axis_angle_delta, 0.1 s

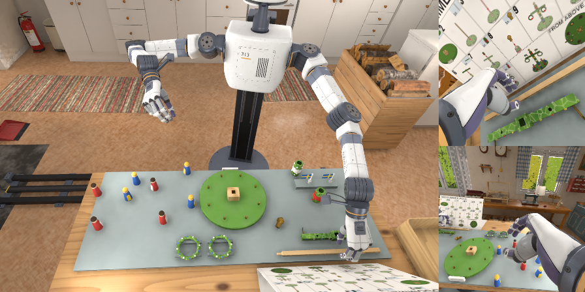R 540 -266 314, 29 60 -74, 94 -3 35, 36, tips 15 21 125, 23 72 126, 6 73 126, -10 40 66, -21 39 60. L 789 386 62, 0 0 -100, -97 -22 0, 27, tips 15 -26 124, 24 -68 126, 6 -68 125, -10 -40 66, -21 -39 60. Base. Camera 1194 5 891, -68 -9 -72, -18 98 4

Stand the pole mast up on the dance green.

right position: 0.0 0.0 0.0; thumb: 0.0 0.0 0.0; index: 0.0 0.0 0.0; middle: 0.1 0.0 0.0; ring: 0.0 0.0 -0.1; little: 0.0 0.0 0.0
left position: -0.1 -0.1 -1.1; thumb: 0.0 0.0 0.0; index: -0.1 0.0 0.0; middle: 0.1 0.0 0.0; ring: 0.0 0.0 0.0; little: 0.0 0.0 0.1
base: 0.0 0.0 0.0
